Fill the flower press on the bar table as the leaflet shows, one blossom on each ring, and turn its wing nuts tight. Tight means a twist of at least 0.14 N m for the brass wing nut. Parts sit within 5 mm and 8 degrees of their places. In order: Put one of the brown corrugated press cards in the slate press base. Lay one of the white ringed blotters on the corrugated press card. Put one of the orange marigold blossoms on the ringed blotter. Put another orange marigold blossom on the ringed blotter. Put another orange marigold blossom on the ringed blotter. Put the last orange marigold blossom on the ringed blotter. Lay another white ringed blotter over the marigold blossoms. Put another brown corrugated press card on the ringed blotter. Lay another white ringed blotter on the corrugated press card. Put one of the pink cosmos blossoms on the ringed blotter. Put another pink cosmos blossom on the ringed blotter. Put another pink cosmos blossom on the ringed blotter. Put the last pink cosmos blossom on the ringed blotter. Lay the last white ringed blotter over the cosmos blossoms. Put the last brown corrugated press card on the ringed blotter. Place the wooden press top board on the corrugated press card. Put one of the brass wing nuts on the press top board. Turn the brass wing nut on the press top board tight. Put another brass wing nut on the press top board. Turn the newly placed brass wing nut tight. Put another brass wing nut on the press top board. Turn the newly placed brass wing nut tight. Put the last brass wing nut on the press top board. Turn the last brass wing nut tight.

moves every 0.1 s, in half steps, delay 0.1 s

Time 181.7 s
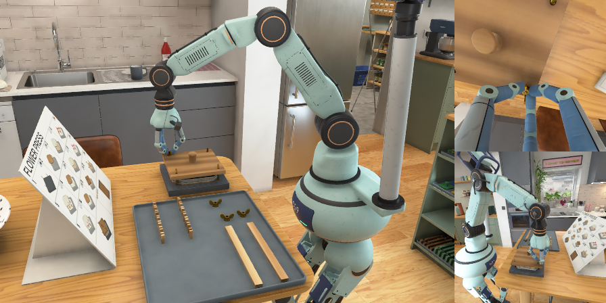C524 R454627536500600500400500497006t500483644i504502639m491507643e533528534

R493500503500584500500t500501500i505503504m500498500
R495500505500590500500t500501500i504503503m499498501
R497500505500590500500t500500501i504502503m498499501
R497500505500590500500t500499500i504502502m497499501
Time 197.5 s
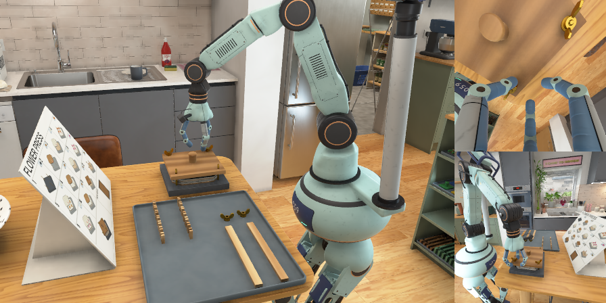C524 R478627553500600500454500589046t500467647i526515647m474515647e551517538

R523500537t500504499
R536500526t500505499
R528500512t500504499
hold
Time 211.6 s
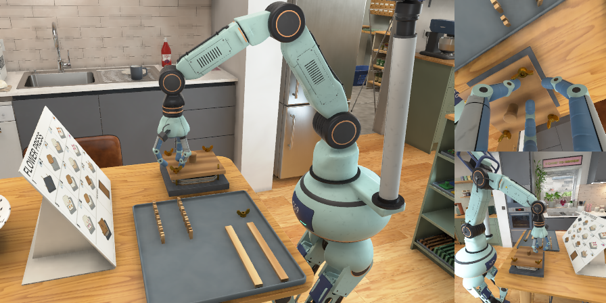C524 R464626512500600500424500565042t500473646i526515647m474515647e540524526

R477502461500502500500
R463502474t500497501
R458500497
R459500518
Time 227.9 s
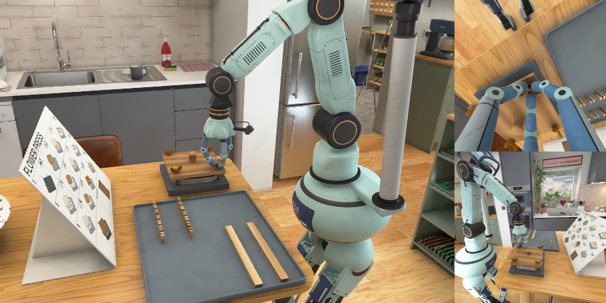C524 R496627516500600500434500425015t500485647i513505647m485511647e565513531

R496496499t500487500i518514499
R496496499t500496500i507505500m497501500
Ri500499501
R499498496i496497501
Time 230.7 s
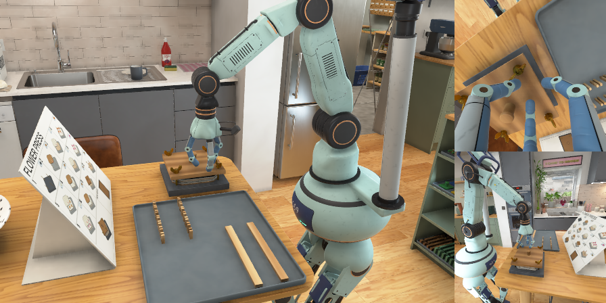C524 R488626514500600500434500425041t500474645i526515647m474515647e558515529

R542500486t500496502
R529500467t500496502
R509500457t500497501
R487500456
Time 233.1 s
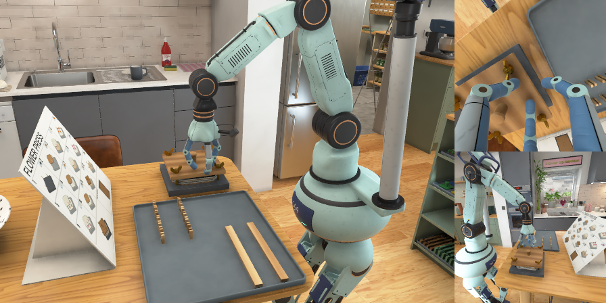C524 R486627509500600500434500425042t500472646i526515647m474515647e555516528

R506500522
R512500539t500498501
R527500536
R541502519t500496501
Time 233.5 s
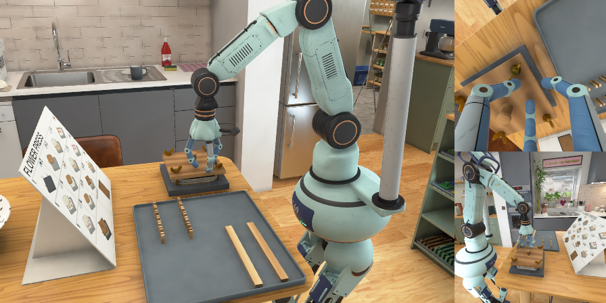C524 R488627514500600500434500425041t500473646i526515647m474515647e559514530

R542502494t500496501
R537500479500496500500t500496501
R526500483500468500500
R513500495500440500500t500500499i495497500m505497500
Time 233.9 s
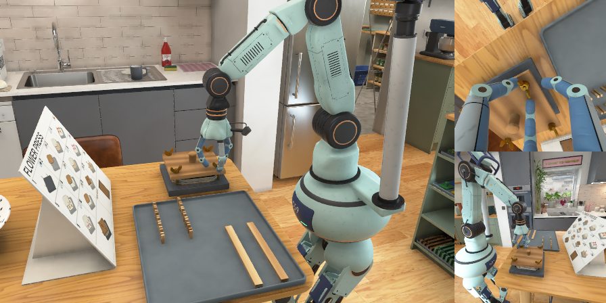C524 R496627513500600500438500422044t500469647i526515647m474515647e564513530

R505500503500448500500t500502500
R503500505500470500500t500502500i495497500
R503500505500486498500t500503499i496498498m504498498
R503500507t500513495i486492493m514492493
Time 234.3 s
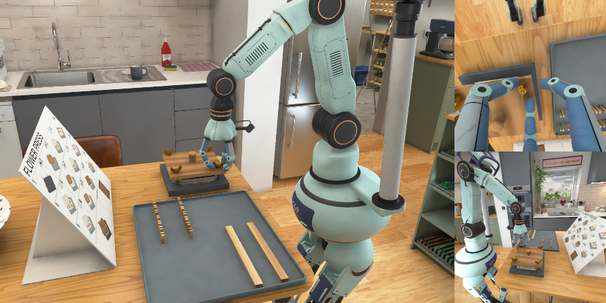C524 R498627513500600500466500406036t500470647i521512647m479512647e565512530

R501500506t500506500i499499500m501499500
R499500504i499499502m500499502
R500500502t500500502
R500500502t500501500i500500501m500500501
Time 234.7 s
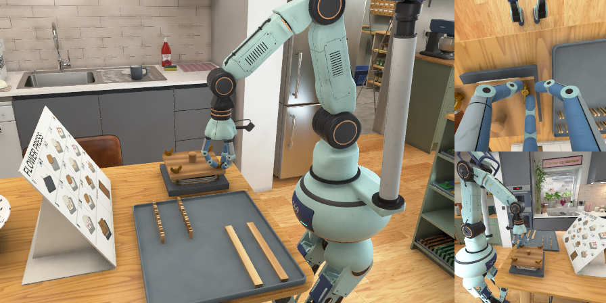C524 R498627514500600500467500406026t500477646i517510646m483510646e565512531

Rt500507498i491495496m509495496
R500500500500508500500t500502500i501500500m500500499
R496500497500544500500m498501501
R495500497500582500500i505503502
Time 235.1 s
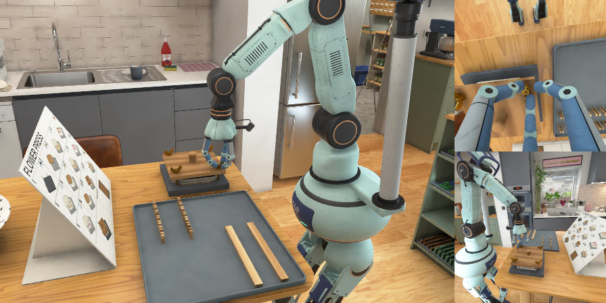C524 R498627514500600500461500408018t500481646i514508645m486509645e565512530

R493500496500602500500t500499501m495501502
R490500498500604500500
R489502502502604500500m496500501
R491502502502600500500
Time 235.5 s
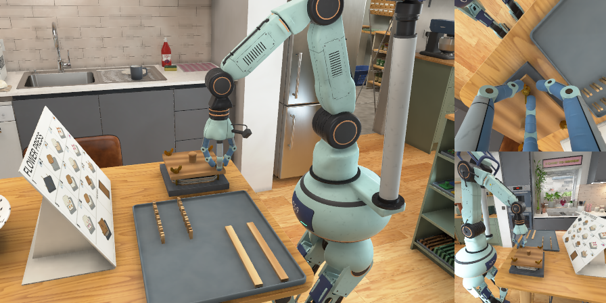C524 R496627514500600500413500451025t500479647i518510647m483511647e564513530

R493500503500582500500
R495500503500560502500t500502499m496497500
R498500502500546502500t500503499
R498500500500536500500t500505498m494496501
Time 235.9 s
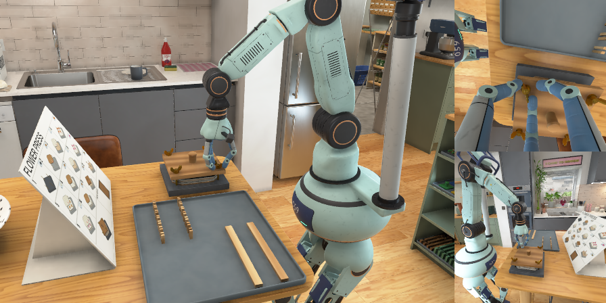C524 R495627514500600500401500515026t500476648i518510647m486514646e563513530

R498500500500522500500
Rt500506498m493495501
Rt500507498
Rm492494501
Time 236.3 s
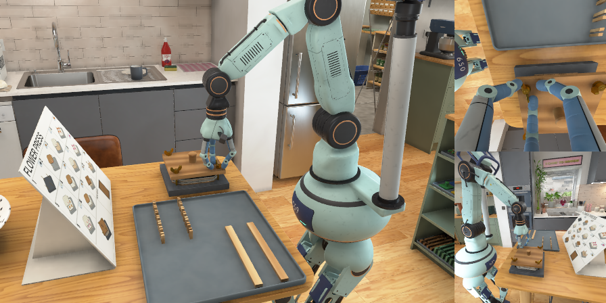C524 R495627515500600500404500527026t500477648i518510647m486514646e563513530

R500500498500502500500t500508497
R500500500500510500500t500508497m491493501
R498500500500518500500t500509497
R498500500500514500500
Rt500510496m489491502
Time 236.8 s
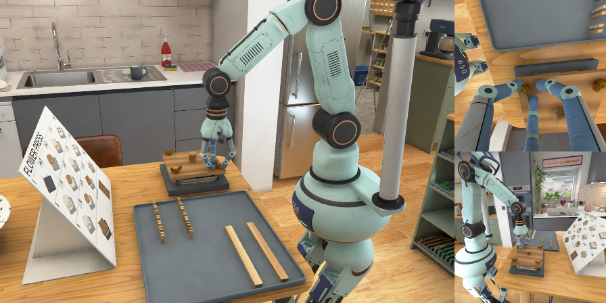C524 R495627515500600500406500533027t500477648i518510647m487515646e563513530

Rt500511496m488490502
Rm487489502
Rt500512495m486488501
R498500498500492500500m485488501
R499496496500478500500t500513495m485487501
R501482496500470502500t500513495m484487501
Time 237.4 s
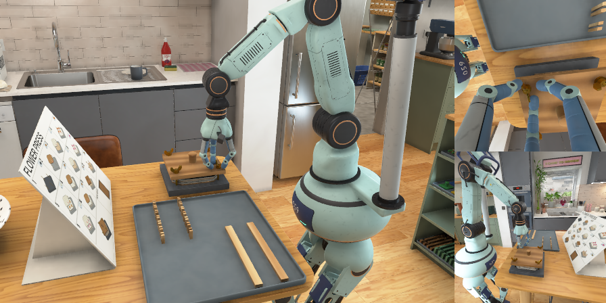C524 R495627515501600500405501532026t500477647i518510647m487515646e563513530

R506462499500472502500t500507495i505503500m479489500
R525428505500482500500t500499496i511506500m473492498
R546404514t500490499m483499498
R554402517t500485503m501510500
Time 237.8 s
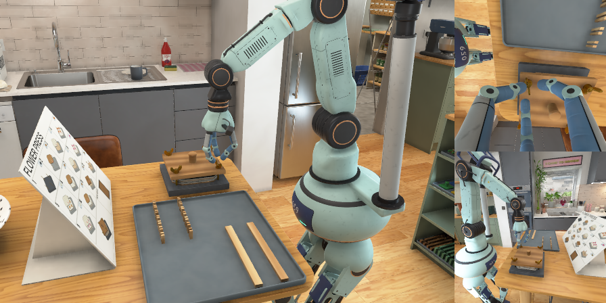C524 R498616515500600500401500512039t500481643i523513647m463504646e575510533

R552412517t500489503m510511501
R540432512t500493502
R527452508m506504500
R513476505
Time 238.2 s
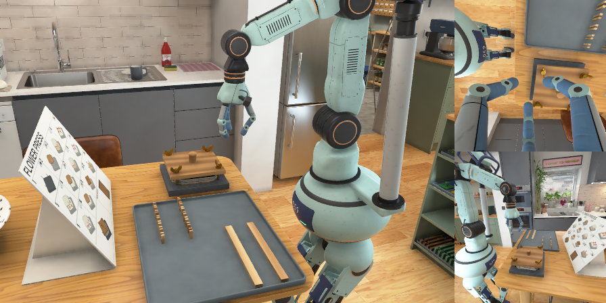C524 R508599518499600500401499512050t500468646i528516647m469516647e590509536

hold
hold
hold
R500500500
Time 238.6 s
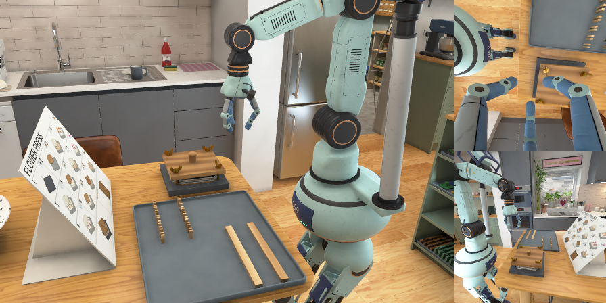C524 R509597519500600500401500512050t500467646i528516647m471517647e590509536

hold
hold
hold
hold
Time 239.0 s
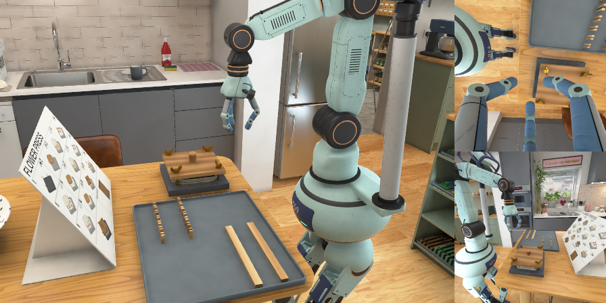C524 R509597519500600500401500512050t500467646i528516647m471517647e590509536

hold
hold
hold
hold
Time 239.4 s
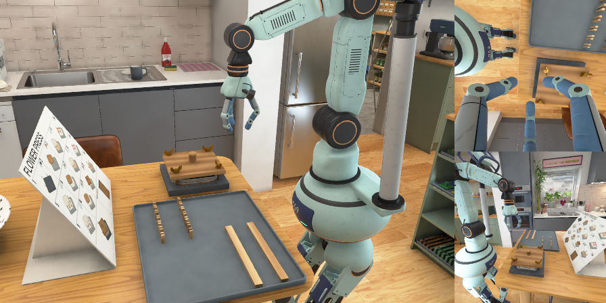C524 R509597519500600500401500512050t500467646i528516647m471517647e590509536

done
